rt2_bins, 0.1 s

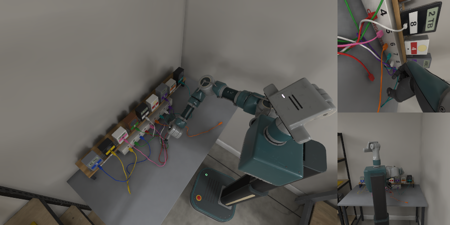R 511 -168 84, -20 -63 -75, 95 -31 1, 16, tips 15 25 124, 15 68 125, 6 43 74, -10 40 66, -22 39 59. Base. Camera 291 403 1119, 23 -50 -83, -91 -42 0

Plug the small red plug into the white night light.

0 128 129 126 126 129 125 213 128 128 128 128 128 128 128 128 128 128 128 128 128 128 128 128 128 128
